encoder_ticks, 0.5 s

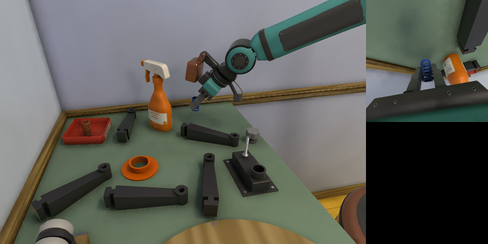R joints 17 11 107 -4 23 6, 829 -245 67, 59 -21 -78, 34 94 0, 26. Camera 837 494 424, 4 -86 -50, -100 -4 -1
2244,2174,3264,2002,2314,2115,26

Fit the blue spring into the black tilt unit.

2190,2082,3290,2054,2381,2039,0
